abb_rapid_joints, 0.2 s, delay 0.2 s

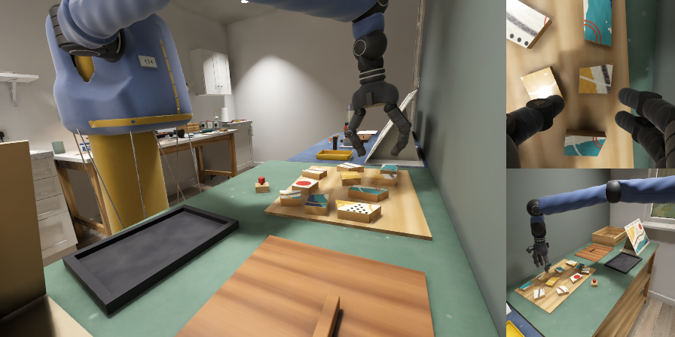R joints 90 17 -98 67 -77 -2 154, 965 -52 112, 12 3 -99, 97 -23 11, 62, tips 0 -43 176, 15 42 178, -15 42 178. Torso joints 726. Camera 929 -768 242, -43 87 -25, 90 42 -7
MoveAbsJ [89.7,17.0,-97.6,67.3,-77.0,-2.0,154.0], vmax, fine, tool0;
g_MoveTo 61.7;
Set_thumb [0.0,-42.7,176.5];
Set_index [15.2,41.5,178.1];
Set_middle [-15.2,41.5,178.1];
Set_torso [726.2];

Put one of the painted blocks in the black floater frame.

MoveAbsJ [92.1,7.9,-109.6,51.9,-75.7,13.2,148.7], vmax, fine, tool0;
g_MoveTo 61.9;
Set_thumb [0.0,-42.8,176.5];
Set_index [15.2,42.1,178.1];
Set_middle [-15.2,42.1,178.1];
Set_torso [722.9];
